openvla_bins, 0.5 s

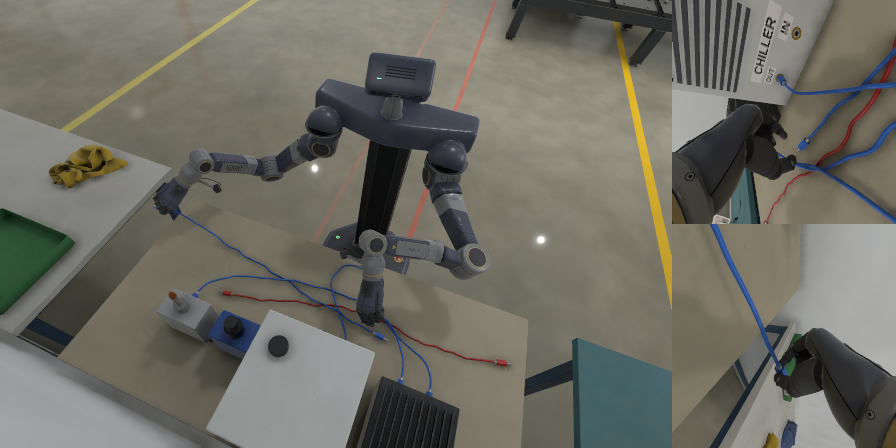R -621 -59 1211, -75 27 60, -18 80 -58, 2, tips 15 35 124, 17 60 125, 7 45 62, -10 43 56, -22 42 51. L 117 277 1009, 39 71 58, 48 -70 53, 17, tips 15 -25 124, 15 -70 126, 6 -44 74, -10 -40 66, -21 -39 59. Base. Camera 1058, 4 -58 -81

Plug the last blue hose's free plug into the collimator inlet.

105 125 134 128 130 131 0 127 116 134 126 140 135 128 128 128 128 128 128 128 128 128 110 139 132 133 120 126 45 128 128 128 128 128 128 128 128 128 128 128 128 128 128 128 128 128 128
